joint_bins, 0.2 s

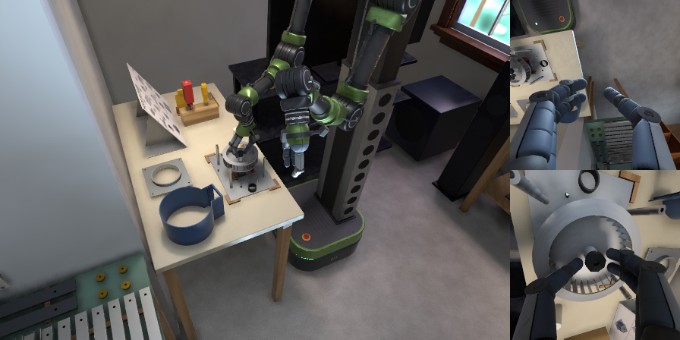R joints -29 12 74 6 -108 16, 479 0 915, 28 7 -96, 93 22 29, 34, tips 0 -26 146, 12 24 147, -12 25 146. L joints 19 16 120 -35 -107 -141, 483 421 1209, 0 0 -100, 23 97 0, 25, tips 0 22 146, 12 -20 147, -12 -20 147. Torso joints 823. Base. Camera 852 984 1867, -29 -64 -71, -91 40 1

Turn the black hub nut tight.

127 127 130 93 134 41 68 128 128 128 128 128 128 128 128 128 128 128 128 128 128 128 51 128 128 128 128 128 128 128 128 128 128 128 128 128
